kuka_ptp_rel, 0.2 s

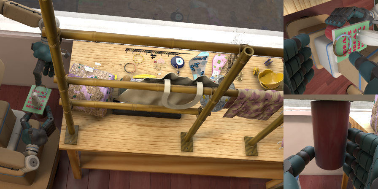R joints -5 -9 52 75 -86 -44, 218 108 736, -9 99 -9, 100 9 2, 61, tips 0 -45 180, 43 41 183, 14 41 183, -14 41 183, -43 41 183. L joints -24 40 125 72 -88 96, 218 248 880, -5 -58 -81, -15 -80 58, 80, tips 0 53 181, 43 -52 184, 14 -52 184, -14 -52 184, -43 -52 184. Torso joints 610. Camera 646 -526 2448, 3 44 -90, 98 15 11

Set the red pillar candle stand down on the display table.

R: GRIP(45.2)
L: PTP_REL {A1 -0.91, A2 1.21, A3 -5.90, A4 7.67, A5 2.92, A6 -14.32}
L: GRIP(85.2)
